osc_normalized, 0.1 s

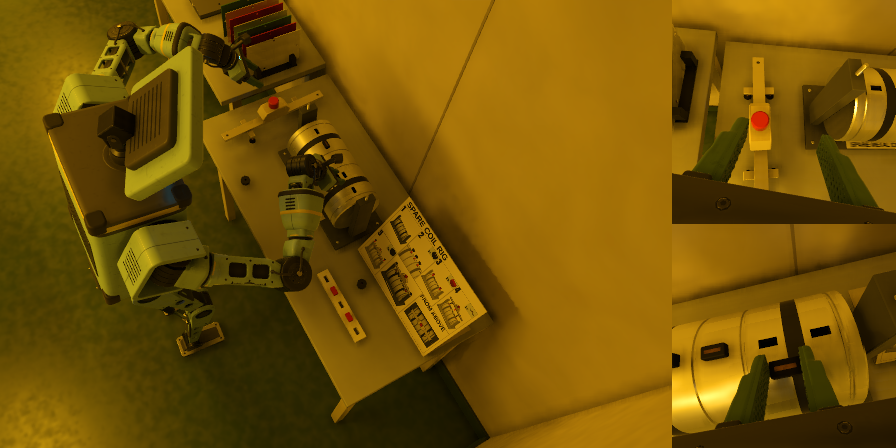R 589 -120 247, 65 0 -76, 1 -100 1, 29. L 503 289 329, 63 -11 -77, -18 -98 0, 65. Base. Camera 3 -855 1826, 28 34 -90, 87 -48 9

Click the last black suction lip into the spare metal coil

[0.013, 0.033, 0.000, 0.000, 0.000, 0.000, 1.00, 0.000, 0.000, 0.000, 0.000, 0.000, 0.000, -0.17, 0.000, 0.000, 0.000]
